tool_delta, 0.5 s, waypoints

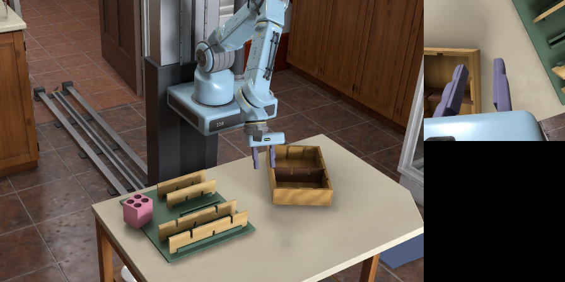R 160 898 1418, 11 87 -47, -98 1 -21, 36. Base. Camera 1029, 2 50 86, 100 -3 0

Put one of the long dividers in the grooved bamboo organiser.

R525579514461502568507 B500500500
